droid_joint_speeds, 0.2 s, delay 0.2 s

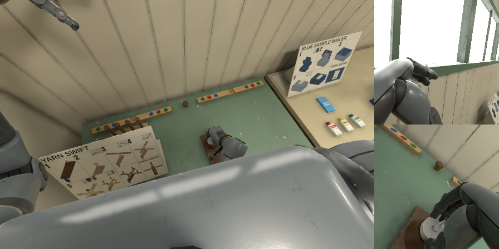R joints -34 31 -32 113 -23 -35 47, 332 -203 67, 5 2 -100, 100 7 5, 33, tips 16 20 123, 26 70 125, 6 69 124, -14 63 121. L joints 30 33 11 126 86 -75 33, 519 112 638, -6 -82 -57, -83 36 -43, 96, tips 17 13 122, 29 -106 123, 6 -107 125, -18 -107 121. Torso joints 858. Base. Head -14 64. Camera 109 -15 791, 42 -11 -90, -25 -97 0

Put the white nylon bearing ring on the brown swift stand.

[0.00, 0.00, 0.00, 0.00, 0.00, 0.00, 0.00, 0.56, 0.001, -0.023, 0.000, 0.003, 0.018, 0.000, 0.000, 0.023, 0.000, -0.003, 0.019, 0.000, 0.00, 0.00, 0.00, 0.00, 0.00, 0.00, 0.00, 0.00, 0.000, 0.000, 0.000, 0.000, 0.000, 0.000, 0.000, 0.000, 0.000, 0.000, 0.000, 0.000, 0.000, 0.000, 0.000, 0.00, 0.00, 0.00]
